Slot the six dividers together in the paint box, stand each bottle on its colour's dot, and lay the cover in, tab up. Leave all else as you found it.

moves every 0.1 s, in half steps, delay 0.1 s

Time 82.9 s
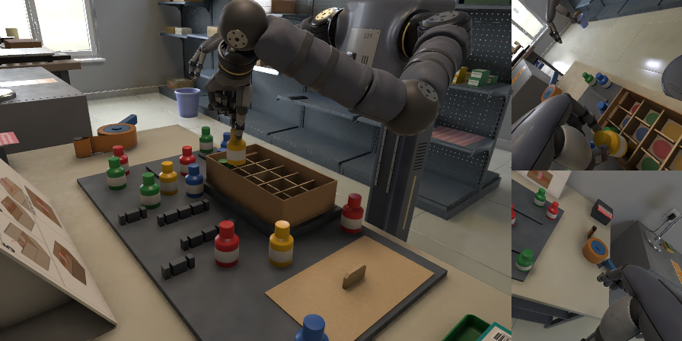C524 R468546537500600500409500459096t515488623i521606624m504606625r487607622l472604602e498533619 L492552422500600500527500404009t515470624i515437625m507455563r490458556l478458551e566534403

hold
hold
L499514502
L501530503
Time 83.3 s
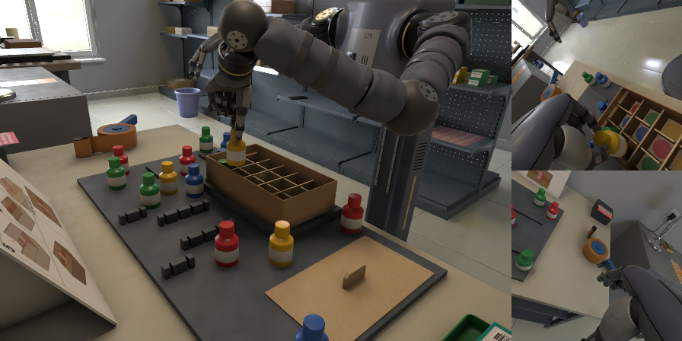C524 R468545537500600500409500459096t515488623i521606624m504606625r487607622l472604602e498533619 L492554422500600500527500404009t515470624i515437625m507455563r490458556l478458551e567534404

L502552501e516520498
L500568500
L500572500
L500564500
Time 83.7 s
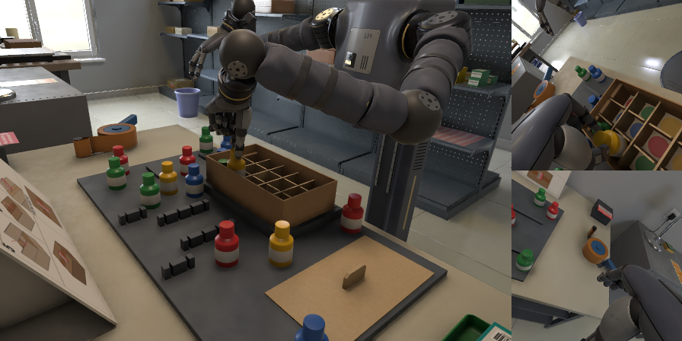C524 R468545537500600500409500459096t515488623i521606624m504606625r487607622l472604602e498533619 L492567423500600500527500404009t515470624i515437625m507455563r490458556l478458551e569540404

L500544500
L500524500
L500508500
hold
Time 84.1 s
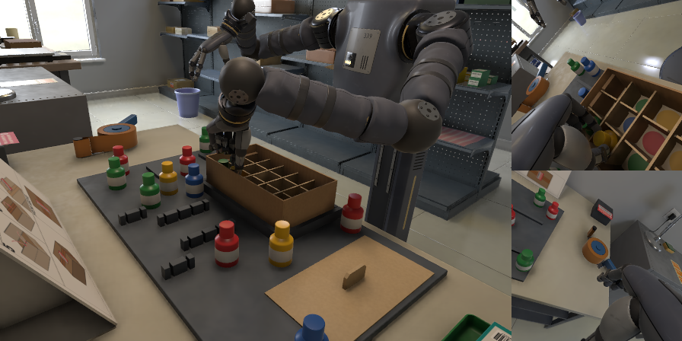C524 R468545537500600500409500459096t515488623i521606624m504606625r487607622l472604602e498533619 L492572423500600500527500404009t515471624i515437625m507455563r490458556l478458551e570542405

L500502500
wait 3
Lt500493498i501507498
L500500500t500498500i500502500
L500498500t500501500i500499500
L500496500t500502500i500498500
L499480504t500503500i500497500
L496462514t500504500i500496500
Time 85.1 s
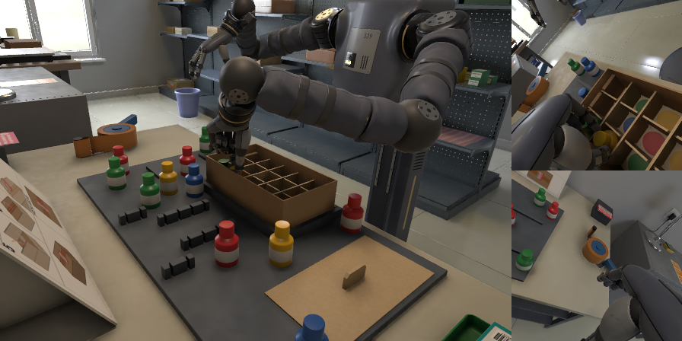C524 R468546537500600500409500459096t515488623i521606624m504606625r487607622l472604602e498533619 L492571423500600500527500404013t515473624i515435625m507455563r490458556l478458551e570542405

L483460547500502500500t500505500i500495500m500501505r500500503l501502502
L473468580500504500500i500495500m500502507r500501504l501503503
L465484599500506500500m499501507r500502507l500502505
L463494605500506500500m499500506r500501505
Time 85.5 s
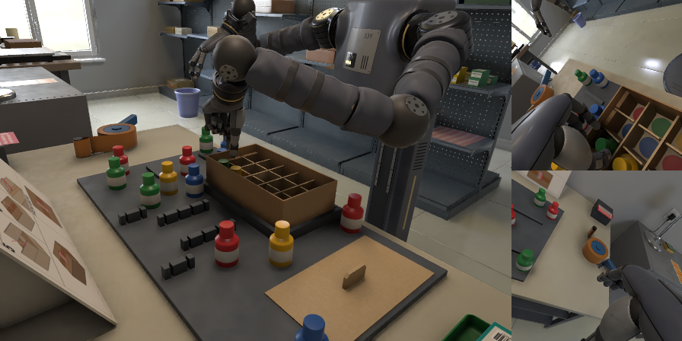C524 R468546537500600500409500459096t515488623i521606624m504606625r487607622l472604602e498533619 L486564440500600500524500403020t515478624i515428625m506457570r490460562l478461556e563541409

L463500605500506500500t500501500r500500504l501501503e452500540
L463498605502506501500r500500502l501500502
L463500605m500499501r500500502
L463500605500504500500l500500501
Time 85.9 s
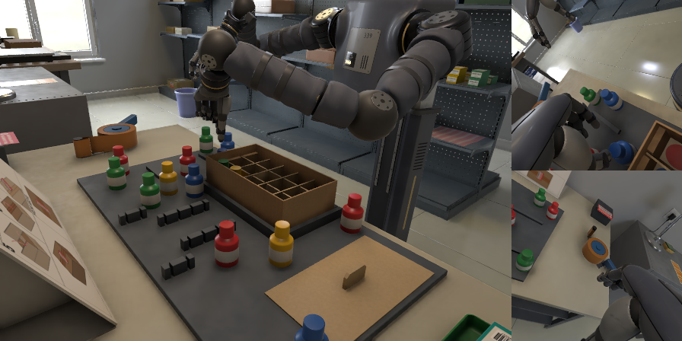C524 R468545537500600500409500459096t515488623i521606624m504606625r487607622l472604602e498533619 L479564460500600500521500402021t515478624i515428625m506457573r490460565l479461558e552541418

L462500604500506500500m500500501l500500501
L462500604500506500500m500500501l500500501
L465500604502506501500
L466504598501506503500
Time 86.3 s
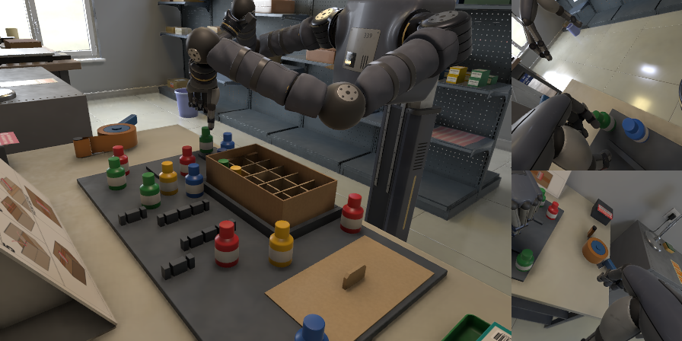C524 R468546537500600500409500459096t515488623i521606624m504606625r487607622l472604602e498533619 L471564482501600500517500401021t515478624i515428625m506457574r490460566l478461559e541539432

L477518571
L487530537
L495522511
L500508500
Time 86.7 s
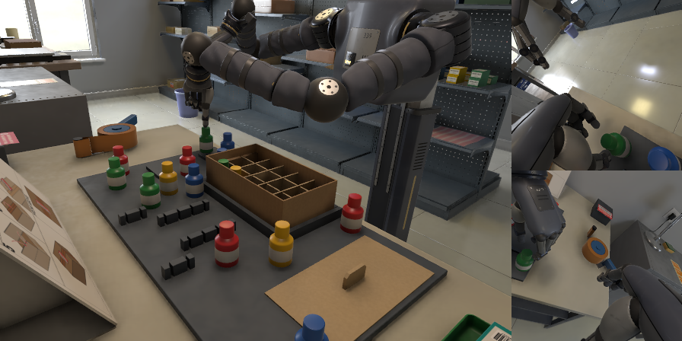C524 R468546537500600500409500459096t515488623i521606624m504606625r487607622l472604602e498533619 L467568492500600500515500401021t515478624i515428625m506457574r490460566l478461559e538540440

hold
hold
L500508500t501497500i500503500
L501518498t500489500i500511500
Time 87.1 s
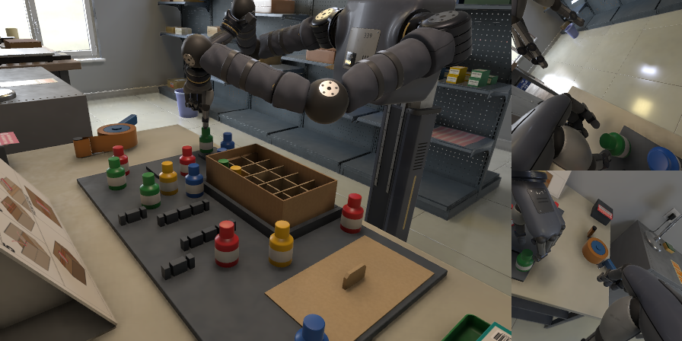C524 R468546537500600500409500459096t515488623i521606624m504606625r487607622l472604602e498533619 L467570492500600500515500401018t515476624i515430625m506457574r490460566l478461559e538541440

L501522498t500498500i500502500
L503518499t501494499i501506499m500500498r500500498l501499499
L502512501t500498500i500504500m500499500r500500501l501500500
Li499503501m500500501r500500501
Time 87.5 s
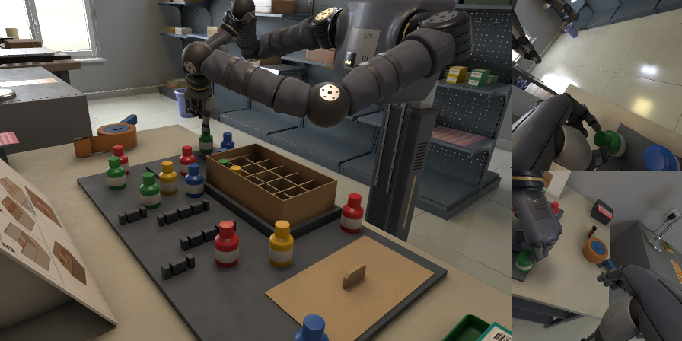C524 R468546537500600500409500459096t515488623i521606624m504606625r487607622l472604602e498533619 L468573492500600500515500401010t515471624i516436625m506456573r490460565l479461559e539543440

Lt500501500i500499500m500500501r500500501l500500501
L501498498t501496499i501503498m500500499r500500498l500500499
L501482498t501492498i501508497m500500497r500500497l500500497
L501458498t501491498m500500497r500500497l501500497
L503428492t501490498i501509498m500500497r500500497l501499497e487460487
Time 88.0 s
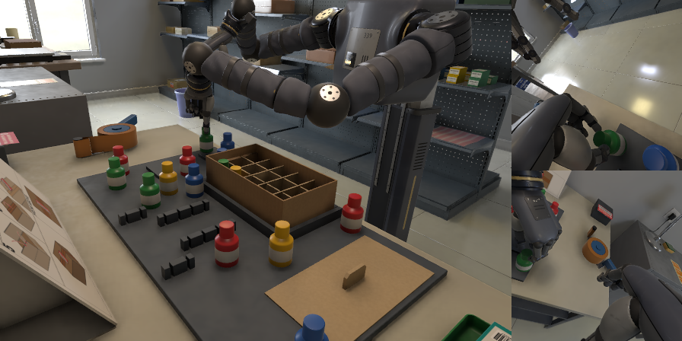C524 R468546537500600500409500459096t515488623i521606624m504606625r487607622l472604602e498533619 L468569492500600500515500401009t515470624i515437624m506456572r490460563l479461557e538541439

L508408481m500500497r500500497
L517412456500498500500t500491498i501510498m500500497r500500497l500500498
L528430432t500490497i501510497m500500497r500500497l500500498
L535460411501496498500m500500497l500499498
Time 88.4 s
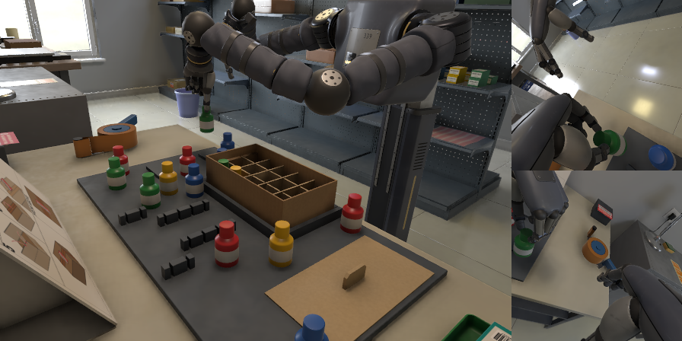C524 R468546537500600500409500459096t515488623i521606624m504606625r487607622l472604602e498533619 L470553486499600500516500401008t515470624i515437625m506456569r490460560l479460554e539533432

L539482401501496498500m500500497r500499497l500499498
L542496398499494497500
L542500398498494499500m500500497r500499498l500499498
L540502400500496500500
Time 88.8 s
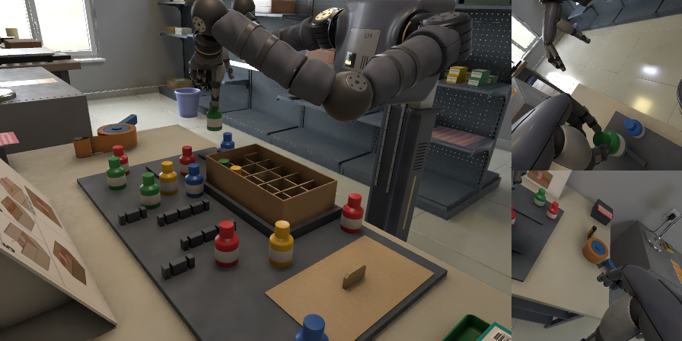C524 R468546537500600500409500459096t515488623i521606624m504606625r487607622l472604602e498533619 L480549462500600500520500402008t515470624i515437625m507456565r490459557l478459552e549535419

L540500400500496500500
L540500400500496500500m500499499r500498499
L542500398500496500500
L542500398498496499500e550490457
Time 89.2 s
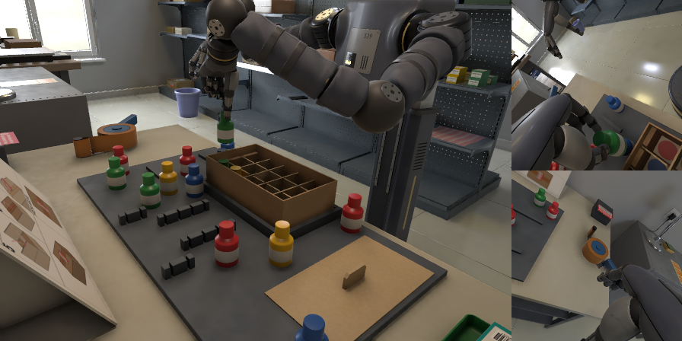C524 R468546537500600500409500459096t515488623i521606624m504606625r487607622l472604602e498533619 L488549440499600500523501403009t515470624i515437625m507455563r490457556l478459551e560536409

L540500400499494497500e550488461
L539498398e547486466
L537502405500496500500
L529508428
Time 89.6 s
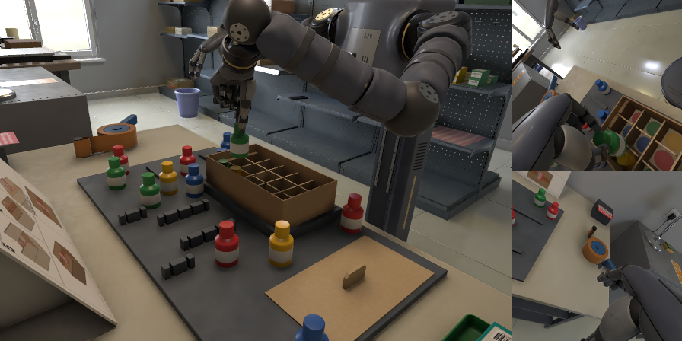C524 R468546537500600500409500459096t515488623i521606624m504606625r487607622l472604602e498533619 L496549421500600500526501403009t515470624i515437625m507455563r490457556l478459551e570533401

L519516457498498499500
L507512483
L501504496
hold
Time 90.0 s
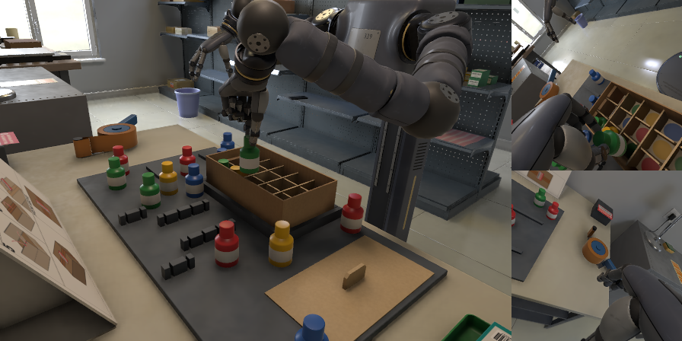C524 R468545537500600500409500459096t515488623i521606624m504606625r487607622l472604602e498533619 L499552413500600500527500404009t515470624i515437625m507455563r490457556l478459551e573534400

hold
L502512501
L502528501
L500552500
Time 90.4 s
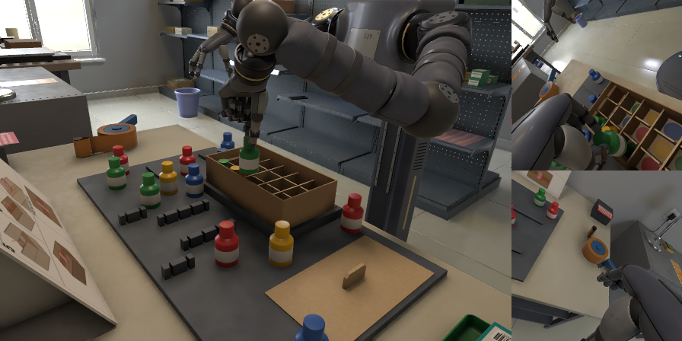C524 R468545537500600500409500459096t515488623i521606624m504606625r487607622l472604602e498533619 L499554413500600500527500404009t515470624i515437625m507455563r490457556l478459551e574535400

L500568500
L500572500
L500564500
L500546500
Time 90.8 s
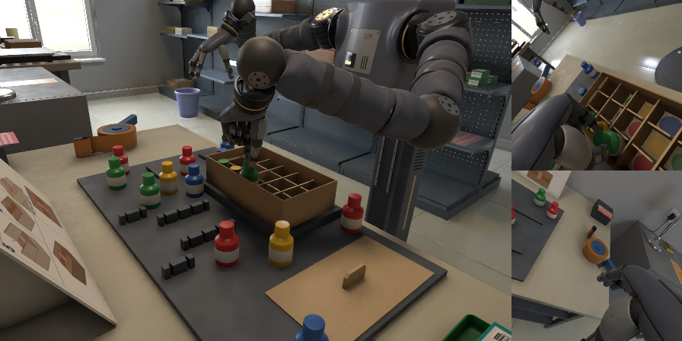C524 R468545537500600500409500459096t515488623i521606624m504606625r487607622l472604602e498533619 L499567413500600500527500404009t515470624i515437625m507455563r490457556l478459551e576541401

L502526501
hold
hold
L500502500
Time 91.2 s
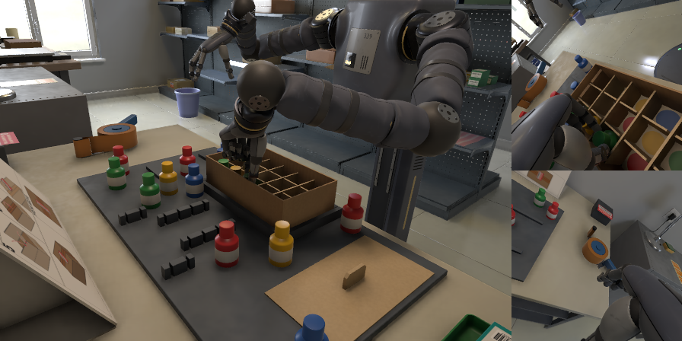C524 R468545537500600500409500459096t515488623i521606624m504606625r487607622l472604602e498533619 L499572413500600500527500404009t515470624i515437625m507455563r490457556l478459551e577542401

hold
Lt500493498i501507498
Lt500498500i500503500
L500500500t500501500i500499500
L500498500t500502500i500498500
L500496500t500503500i500497500
L500478500t500504500i500496500
L493460503500498500500t500506500i500495500m500501505r500502504l500500503
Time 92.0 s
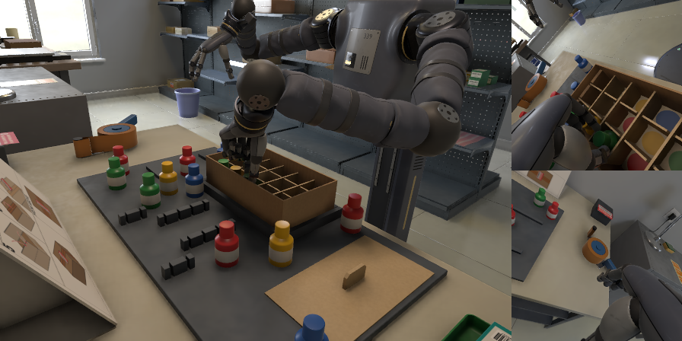C524 R468546537500600500409500459096t515488623i521606624m504606625r487607622l472604602e498533619 L499570413500600500527500404014t514474624i515433625m507455563r490457556l478459551e576542401

L461460519497486505500i500495500m500501506l500501503
L427472538494474508500m500500506r500502506l501502506
L406486548492468509500m500500506l500501503
L399494551492466509500m500501505r500500504
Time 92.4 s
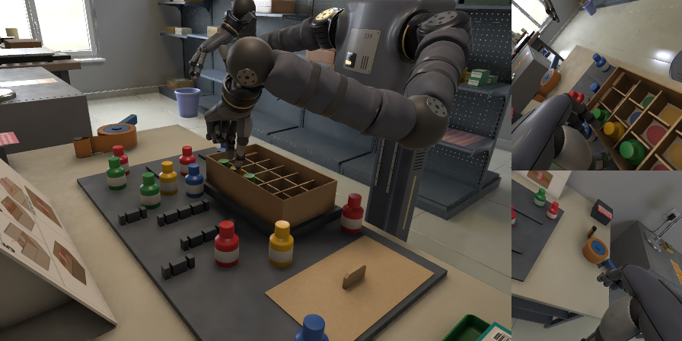C524 R468546537500600500409500459096t515488623i521606624m504606625r487607622l472604602e498533619 L483564421496600495545497411021t514478624i515428625m507456571r490460562l478460556e568540404

L398500552491466511500r500500502l500500502
L399500551491466511500m500500502r500500502e444488537
L399500551491464511500r500500502
L396500551492464512500l500500502
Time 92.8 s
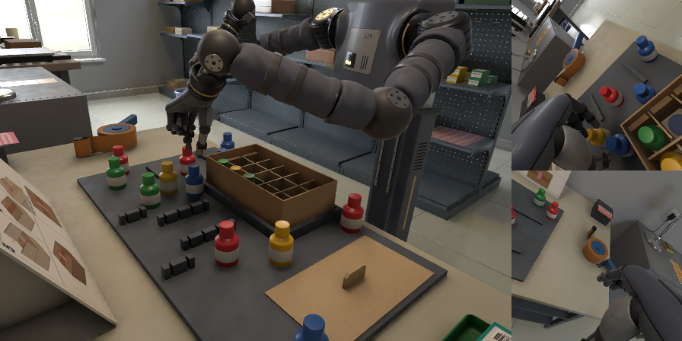C524 R468545537500600500409500459096t515488623i521606624m504606625r487607622l472604602e498533619 L464564430492599488563496423021t514478624i515428625m507457574r490459565l478460558e556537413

L396500551491466513500
L396500551489466512500l501500501
L396500551491464511500
L399500551491464511500
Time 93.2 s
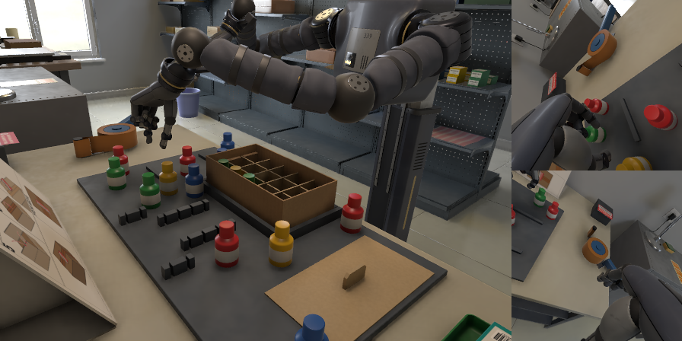C524 R468546537500600500409500459096t515488623i521606624m504606625r487607622l472604602e498533619 L439564442489597478583497444021t514478624i515428625m507456574r490459566l479460559e542533427

L409502547491468511500
L417504541492472509500e448448593
L432510534493478507500e456444595
L452522521496484507500e468458584
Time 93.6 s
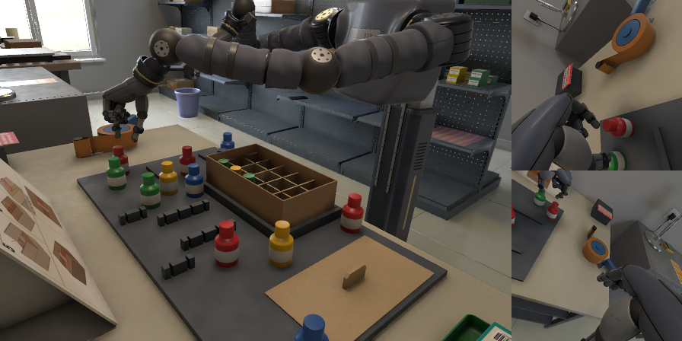C524 R468546537500600500409500459096t515488623i521606624m504606625r487607622l472604602e498533619 L423565450489595471592499460021t514478624i515428625m507456574r490459566l479460559e530522447

L473530511497490505500e482478563
hold
hold
hold
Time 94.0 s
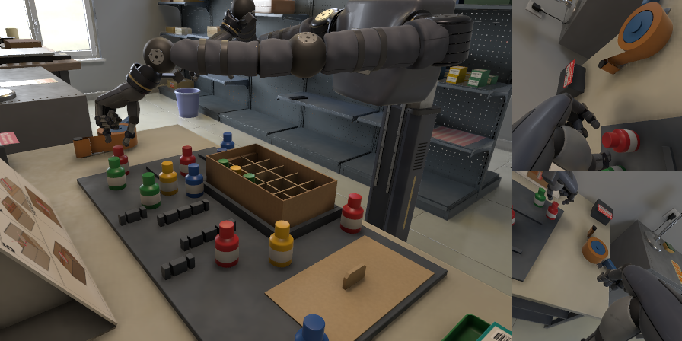C524 R468546537500600500409500459096t515488623i521606624m504606625r487607622l472604602e498533619 L421568451488595470593500463021t514478624i515428625m507456574r490459566l479460559e528519455

hold
L501510498t501495500i500506500
L501520498t501497500i500504500
L501524498t501496500i501505499m500500499r500500499l500500499
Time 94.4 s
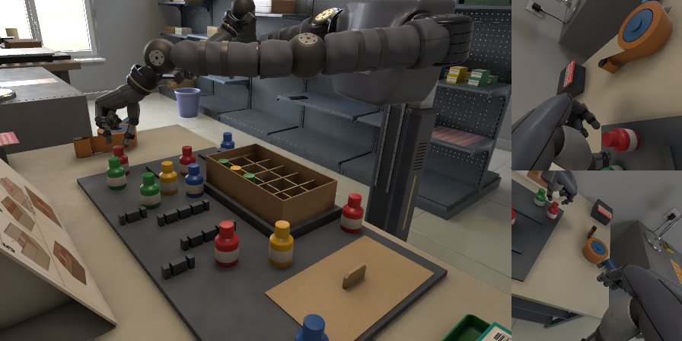C524 R468545537500600500409500459096t515488623i521606624m504606625r487607622l472604602e498533619 L421570451488595470593500463016t515475624i515432625m507456574r490459566l479460559e528520455

L500518500t500499500i500502500m499500500r500501500l500501500
L500510500t500497500i500503500
Lm500500501
Lt500497500i500504500
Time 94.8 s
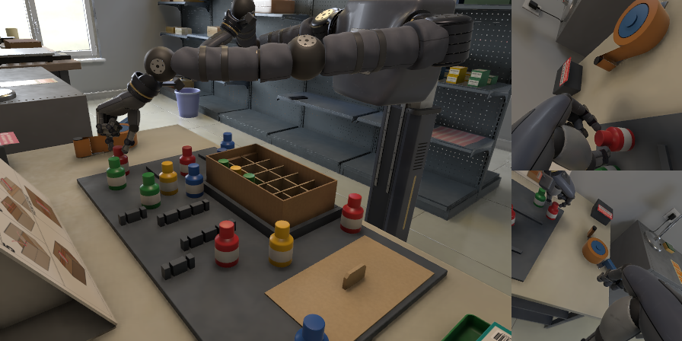C524 R468546537500600500409500459096t515488623i521606624m504606625r487607622l472604602e498533619 L421573451488595470593500463012t515473624i516434625m506457574r490460566l479461559e528521457

L501496498t500497500
L501480498i500504500
L501458498i500502499
L507428497t500494499i500506498m500500498r500499498l500499498e507474457
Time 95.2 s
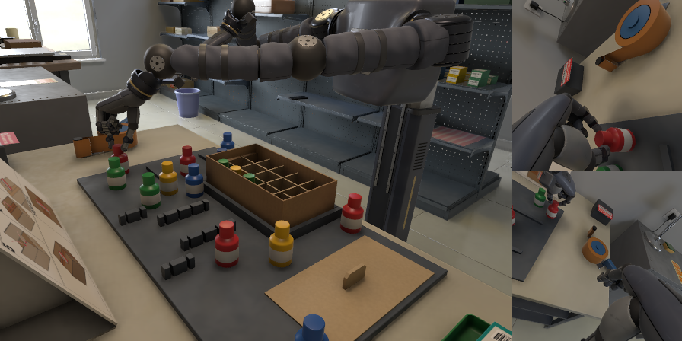C524 R468546537500600500409500459096t515488623i521606624m504606625r487607622l472604602e498533619 L421569451488595470593500463010t515472624i515436625m506457574r490460566l479461559e528520455

L518410491t500490497i501510497m500500497r500500497l501500497e514468432
L538418479t501490497m500500497l501500497
L556436470t501489497i502510497m500500497r500500497l501500497
L573460459m500500497r500500497
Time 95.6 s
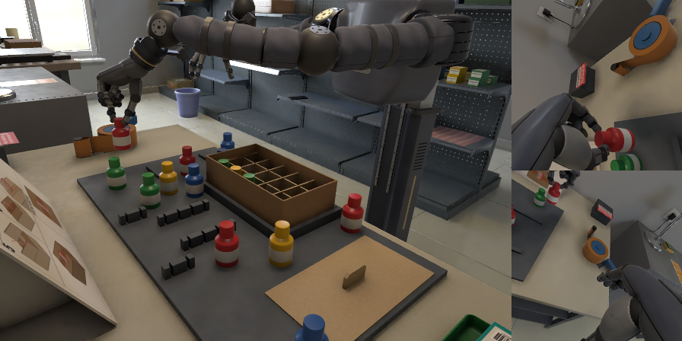C524 R468546537500600500409500459096t515488623i521606624m504606625r487607622l472604602e498533619 L428552447488594470593500463008t515470624i515437625m507456571r491460562l479461556e533516437

L587480452m500500497r500500497l500500498
L596494449m500500497r499500497l500500498
L598498447
L598500447m500500497r500499498l500499498
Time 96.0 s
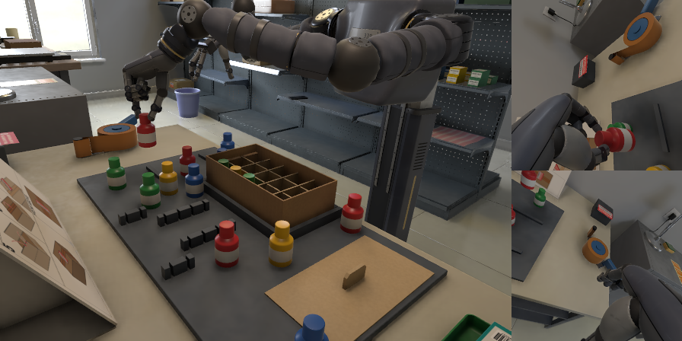C524 R468546537500600500409500459096t515488623i521606624m504606625r487607622l472604602e498533619 L447549437487594470593501463009t515470624i516437625m507456567r490460559l479461553e548520415

L598500447e587506423
L598500447m500500497r500499498
L598500447
L598500447m500499498r499499499l500499499
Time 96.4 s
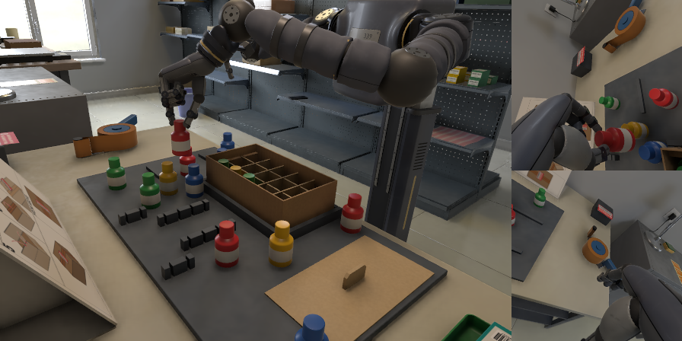C524 R468546537500600500409500459096t515488623i521606624m504606625r487607622l472604602e498533619 L471550424488595470593501463009t515470624i516437625m507456564r490459557l479460552e567522400

L596500446
L596500446
L596500446t502489497r500498499l500499500
L596500446
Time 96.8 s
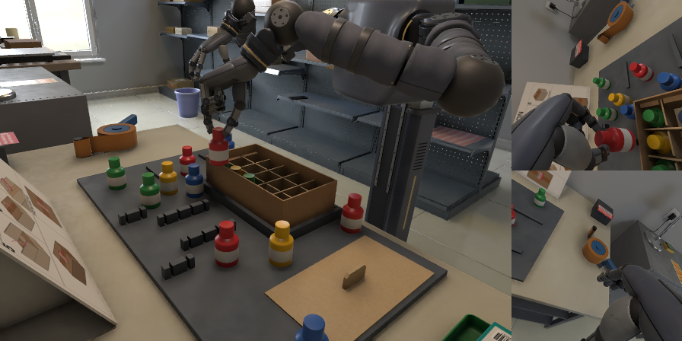C524 R468546537500600500409500459096t515488623i521606624m504606625r487607622l472604602e498533619 L489550414488595470593501463009t515470624i516437625m507455563r490458556l478459551e589522391

L595500448
L578504458
L552512472
L523514487
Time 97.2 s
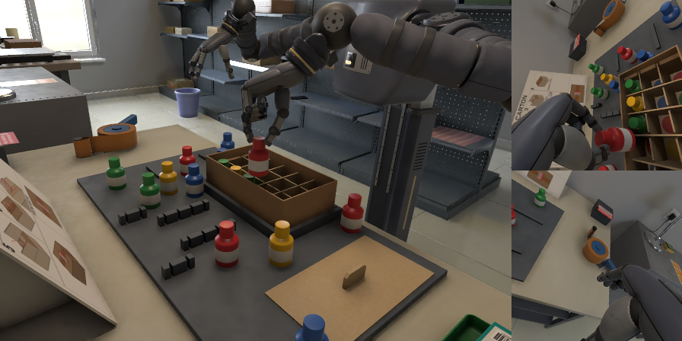C524 R469545537500600500409500459096t515488623i521606624m504606625r487607622l472604602e498533619 L506551405488595470593501463009t515470624i516437625m507455563r490457556l478458551e608520388

L508508496
hold
L500500500
hold
L498502499
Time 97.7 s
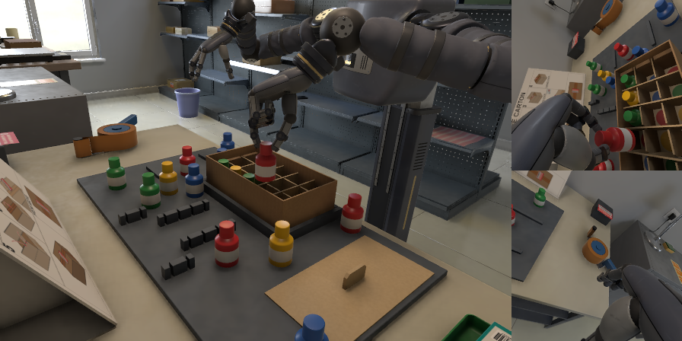C524 R468545537500600500409500459096t515488623i521606624m504606625r487607622l472604602e498533619 L506552405488595470593500463009t515470624i516437625m507455563r490457556l478458551e609520388

L497504498
L498514499
L500530500
L500548500
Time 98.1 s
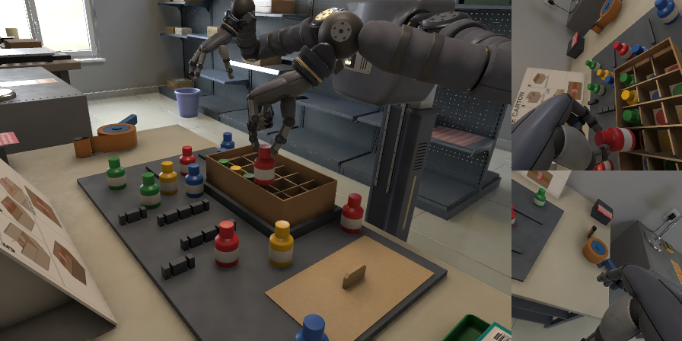C524 R468545537500600500409500459096t515488623i521606624m504606625r487607622l472604602e498533619 L506555404488595470593500463009t515470624i516437625m507455563r490457556l478458551e609521389

L500562500
L500566500e506510502
L500560500
L500544500
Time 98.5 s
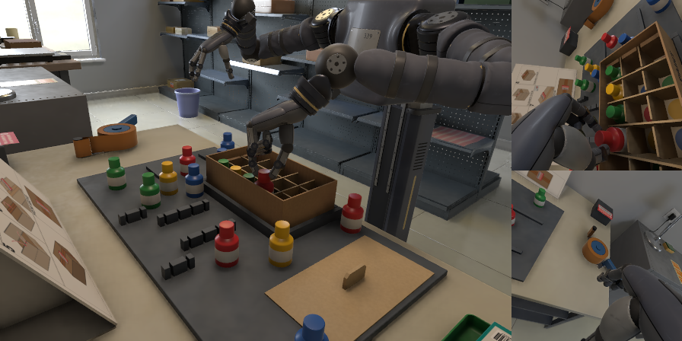C524 R468545537500600500409500459096t515488623i521606624m504606625r487607622l472604602e498533619 L506569404488595470593500463009t516470624i516437625m507455563r490457556l478458551e610523389

L502528501
L502514501
L500504500
L500502500
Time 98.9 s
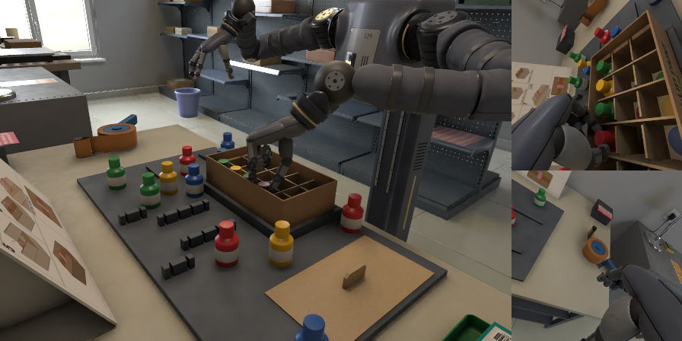C524 R468545537500600500409500459096t515488623i521606624m504606625r487607622l472604602e498533619 L506572405488595470593500463009t515470624i516437625m507455563r490457556l478458551e611525389

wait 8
Lt501492498i500507498
L500500500t500498500i500502500
L500498500t500501500i500499500
L500494500t501502500i501498500
L499478497t500503500i500497500
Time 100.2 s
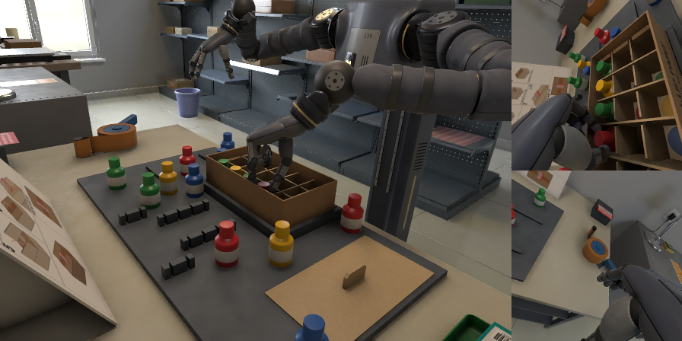C524 R468546537500600500409500459096t515488623i521606624m504606625r487607622l472604602e498533619 L506572405488595470593500463011t515472624i516436625m507455563r490457556l478458551e611525389

L501460491t500504500i500496500m500500501
L506448463t500505500i500494500m500501505r500501502l500500503
L510450430t500504500i500495500m500500506r500502506l501502505
L514468403t500503500m500500506r500501504l501503504
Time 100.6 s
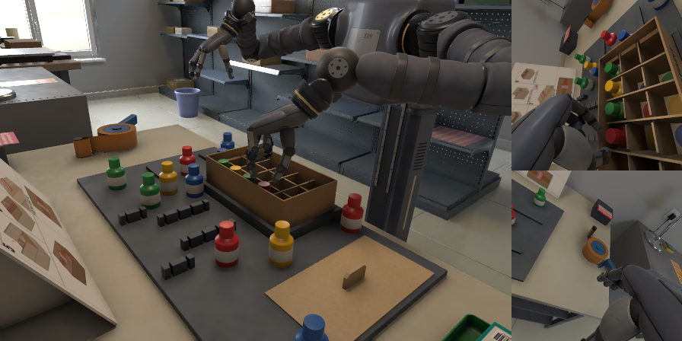C524 R468546537500600500409500459096t515488623i521606624m504606625r487607622l472604602e498533619 L507563399488595470593500463018t515477624i516430625m507456566r490458557l478458553e613521389

L516490393m500500506r500503504l501502504
L518500387r500502504l500501504
L517500388i499499500m499501503l500500503
L518500390
